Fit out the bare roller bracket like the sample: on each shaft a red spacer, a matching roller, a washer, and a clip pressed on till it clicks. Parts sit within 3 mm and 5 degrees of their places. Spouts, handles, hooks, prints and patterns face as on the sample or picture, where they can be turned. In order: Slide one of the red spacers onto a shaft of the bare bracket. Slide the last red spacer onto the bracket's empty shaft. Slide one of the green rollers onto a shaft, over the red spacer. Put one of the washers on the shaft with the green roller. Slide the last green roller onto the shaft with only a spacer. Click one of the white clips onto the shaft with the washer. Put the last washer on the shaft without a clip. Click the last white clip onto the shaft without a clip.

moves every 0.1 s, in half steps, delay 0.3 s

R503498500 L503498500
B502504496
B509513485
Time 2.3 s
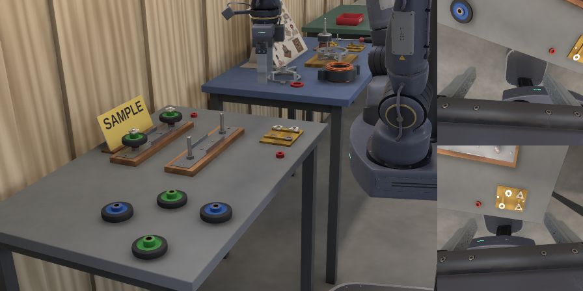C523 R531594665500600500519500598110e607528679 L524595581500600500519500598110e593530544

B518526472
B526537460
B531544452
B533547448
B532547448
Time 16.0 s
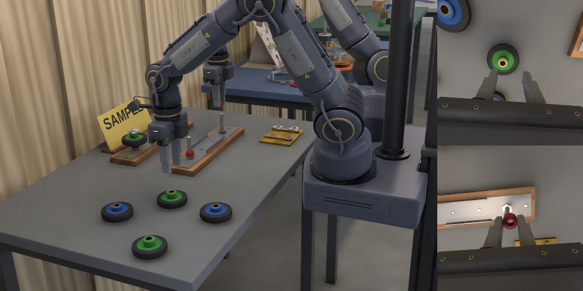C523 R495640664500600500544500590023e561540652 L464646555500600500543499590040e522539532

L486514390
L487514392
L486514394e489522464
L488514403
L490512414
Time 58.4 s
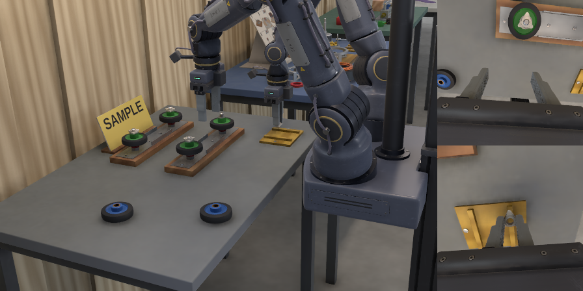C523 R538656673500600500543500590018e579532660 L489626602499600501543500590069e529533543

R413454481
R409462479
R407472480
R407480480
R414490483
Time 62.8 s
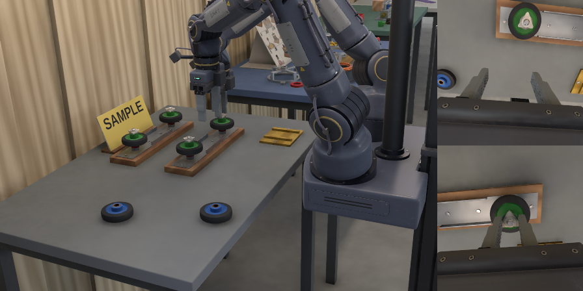C523 R495647664500600500543500590026e557542651 L488626602499600501543500590069e529533543

R503500498
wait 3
R503488500
R504474499500500500540
R513452494500500500540
R526436489500500500540e542470490
R540428481500500500534
R551434476
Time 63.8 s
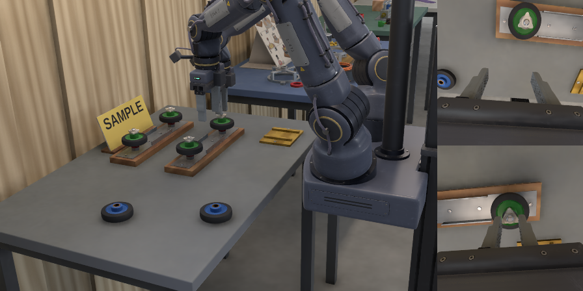C523 R496642663500600500543500590036e560540651 L488626602499600501543500590069e529533543

R554444476
R550460477
R537478483
R526490489
R514496495
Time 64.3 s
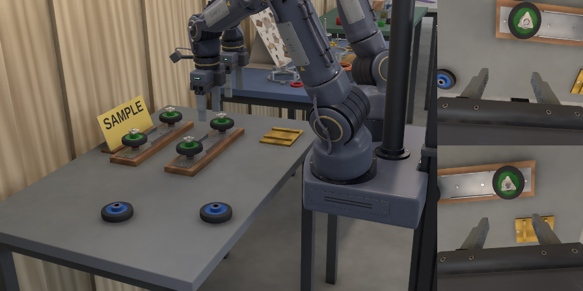C523 R508627658500600500543500590070e577531650 L489626602499600501543500590069e529533543

hold
hold
hold
hold
hold
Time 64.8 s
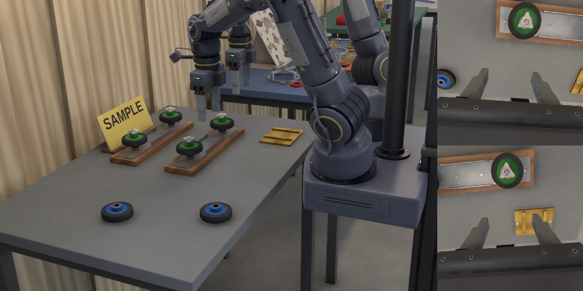C523 R511625656500600500543500590070e580530650 L488626602499600501543500590069e529533543

hold
hold
hold
hold
hold
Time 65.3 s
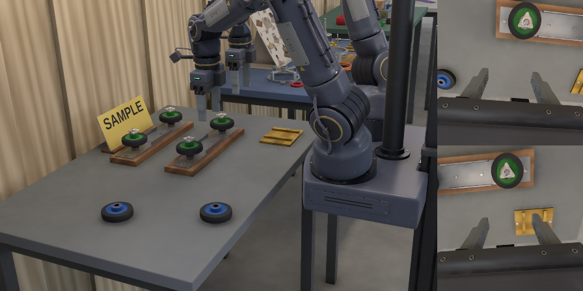C523 R511625656500600500543500590070e580530650 L488626602499600501543500590069e529533543

done
